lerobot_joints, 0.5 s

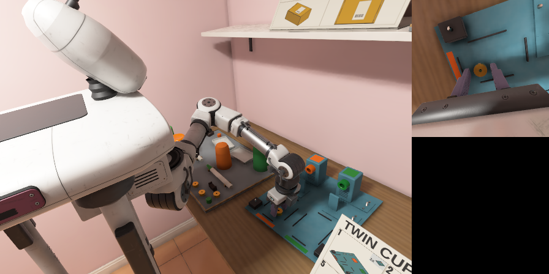R joints -44 105 102 129 -94 -84 4, 591 -71 835, -1 21 -98, 100 5 0, 43. Torso joints 598. Base. Camera 141 -529 1508, 37 80 -48, 86 -48 -15
{"j1.pos": -44.0, "j2.pos": 104.7, "j3.pos": 101.6, "j4.pos": 129.1, "j5.pos": -93.6, "j6.pos": -83.8, "j7.pos": 4.1, "grip.pos": 39, "t1.pos": 598.4, "forward.pos": 0.0, "left.pos": 0.0, "turn_left.pos": 0.0}

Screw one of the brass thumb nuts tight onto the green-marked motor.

{"j1.pos": -43.6, "j2.pos": 104.5, "j3.pos": 102.6, "j4.pos": 128.9, "j5.pos": -93.0, "j6.pos": -83.2, "j7.pos": 3.4, "grip.pos": 3, "t1.pos": 599.9, "forward.pos": 0.0, "left.pos": -0.1, "turn_left.pos": 0.0}
